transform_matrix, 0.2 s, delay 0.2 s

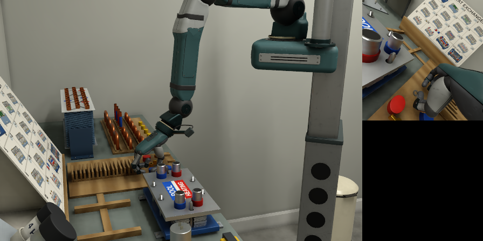R 404 413 20, 1 7 -100, 70 71 5, 7, tips 18 32 106, 18 63 108, 6 44 74. Base. Camera -93 1444 526, 34 -90 -28, -94 -35 0
matrix: -0.713 0.701 0.008 0.404 0.700 0.711 0.068 0.413 0.042 0.054 -0.998 0.020; gripper: 0.007; thumb: 0.018 0.032 0.106; index: 0.018 0.063 0.108; middle: 0.006 0.044 0.074
base: 0.000 0.000 0.000

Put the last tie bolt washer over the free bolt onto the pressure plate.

matrix: -0.712 0.702 0.008 0.404 0.701 0.710 0.067 0.415 0.041 0.053 -0.998 -0.004; gripper: 0.005; thumb: 0.018 0.034 0.106; index: 0.018 0.060 0.108
